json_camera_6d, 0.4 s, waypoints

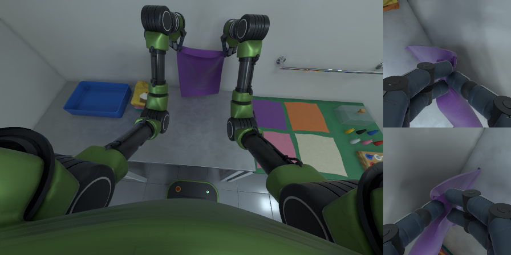R 167 -376 645, 3 0 100, 46 89 -2, 0, tips 0 -12 146, 12 6 147, -12 6 146. L -59 -399 641, 4 0 100, 59 -81 -3, 0, tips 0 9 145, 12 -3 146, -12 -4 147. Base. Head 5 62. Camera 784, 0 -47 -89
{"right": {"position": [0.167, -0.376, 0.645], "rotation": [0.886, -0.464, -0.030, 0.463, 0.886, -0.016], "gripper": 0.000, "thumb": [0.000, -0.012, 0.146], "index": [0.012, 0.006, 0.147], "middle": [-0.012, 0.006, 0.146]}, "left": {"position": [-0.059, -0.399, 0.641], "rotation": [-0.807, -0.589, 0.029, 0.589, -0.808, -0.027], "gripper": 0.000, "thumb": [0.000, 0.009, 0.145], "index": [0.012, -0.003, 0.146], "middle": [-0.012, -0.004, 0.147]}, "base": [0.000, 0.000, 0.000], "head": [0.089, 1.083]}

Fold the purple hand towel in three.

{"right": {"position": [0.164, -0.335, 0.659], "rotation": [0.885, -0.464, -0.026, 0.464, 0.886, -0.024], "gripper": 0.000, "thumb": [0.000, 0.007, 0.137], "index": [0.012, -0.007, 0.141], "middle": [-0.012, -0.006, 0.141]}, "left": {"position": [-0.062, -0.357, 0.656], "rotation": [-0.808, -0.589, 0.034, 0.588, -0.808, -0.020], "gripper": 0.000, "thumb": [0.000, -0.008, 0.137], "index": [0.012, 0.009, 0.140], "middle": [-0.012, 0.008, 0.141]}, "base": [0.000, 0.000, 0.000], "head": [0.089, 1.083]}
